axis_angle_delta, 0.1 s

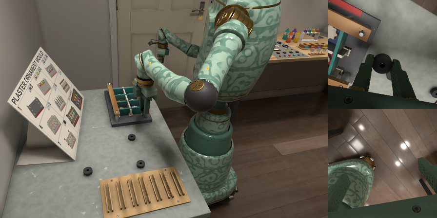R 355 -384 -9, 0 0 -100, 0 -100 0, 110. L 338 301 102, 0 0 -100, -62 78 0, 28. Base. Camera 201 1098 679, 6 -82 -58, -99 -13 8

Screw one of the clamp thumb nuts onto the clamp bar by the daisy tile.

right position: 0.0 0.0 0.0
left position: 0.6 -3.1 1.1; rotation: 0.01 0.02 1.00 12.5; gripper: 0.0
base: 0.0 0.0 0.0
